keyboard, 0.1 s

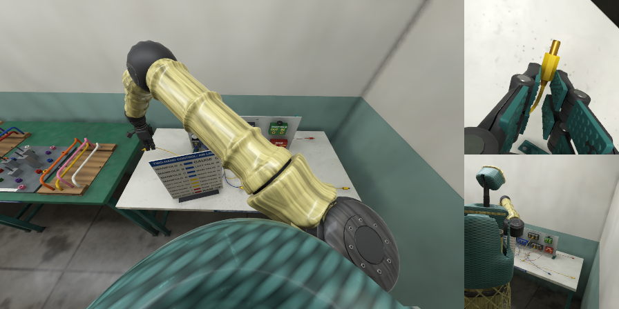R -497 680 647, -7 100 -2, -34 -1 94, 14. Base. Head -34 49. Camera 872, 0 76 65, 100 0 0

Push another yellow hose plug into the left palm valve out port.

> a2 r21 w1 x14
